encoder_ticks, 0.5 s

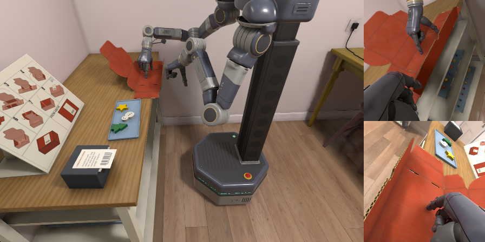R joints 51 58 -67 69 86 -84 -70, 521 -240 773, 1 0 -100, 19 98 1, 72, tips 15 -13 122, 15 104 124, 6 44 75, -10 40 66, -21 39 60. L joints 26 29 -72 126 17 -94 24, 351 -11 830, 3 -2 -100, -79 62 -4, 72, tips 15 12 123, 15 -106 124, 6 -43 75, -10 -40 66, -21 -39 60. Torso joints 475. Base. Camera 344 917 1310, -1 -78 -63, -100 3 -2
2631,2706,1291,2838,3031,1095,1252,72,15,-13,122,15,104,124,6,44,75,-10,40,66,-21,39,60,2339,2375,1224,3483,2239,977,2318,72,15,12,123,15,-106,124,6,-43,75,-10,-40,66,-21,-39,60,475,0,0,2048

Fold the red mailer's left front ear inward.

2627,2700,1285,2825,3027,1097,1240,57,13,-8,123,18,92,127,6,44,75,-10,40,66,-21,39,60,2404,2323,1167,3435,2229,1036,2253,72,15,12,123,15,-105,124,6,-44,75,-10,-40,66,-21,-39,60,474,0,0,2048
